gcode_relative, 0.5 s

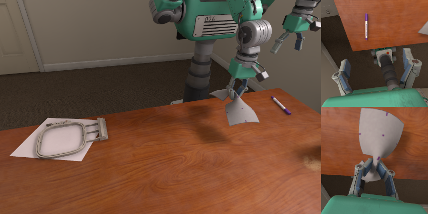R 520 -210 129, 0 0 -100, -23 -97 0, 7. L 448 70 237, 0 0 -100, 0 -100 0, 116. Camera 969 -706 504, -74 34 -58, 39 92 5

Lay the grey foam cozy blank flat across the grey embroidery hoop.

T1 G91 G1 X-13.7 Y-66.7 Z0.9 A-0.1 B0.1 C1.1 S6.0
T2 G91 G1 X0.1 Y0.9 Z-0.1
